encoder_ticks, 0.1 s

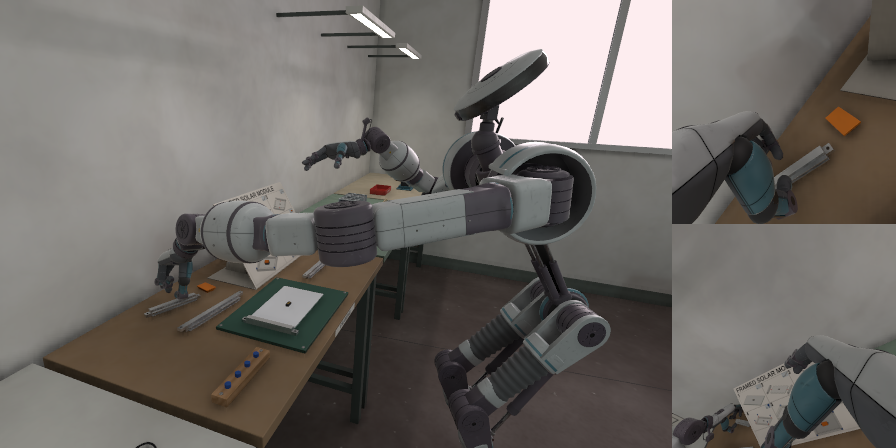R joints 24 65 30 138 -115 61 -80, 609 -338 1166, 49 76 -43, 82 -57 -9, 119, tips 21 -14 152, 30 130 154, 6 130 155. L joints 114 24 -97 59 77 -42 2, 1010 98 839, 12 16 -98, -80 60 0, 16, tips 24 -33 133, 26 -84 135, 8 -54 93. Torso joints 397. Camera 550 1075 1385, 0 -95 -30, -100 -1 4
2323,2787,2386,3613,737,2736,1133,119,21,-14,152,30,130,154,6,130,155,3344,2318,947,2719,2920,1570,2070,16,24,-33,133,26,-84,135,8,-54,93,397

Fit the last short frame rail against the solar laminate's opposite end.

2324,2787,2385,3613,737,2736,1134,119,21,-14,152,30,130,154,6,130,155,3341,2316,947,2717,2918,1572,2070,16,24,-32,133,26,-84,135,8,-54,92,397
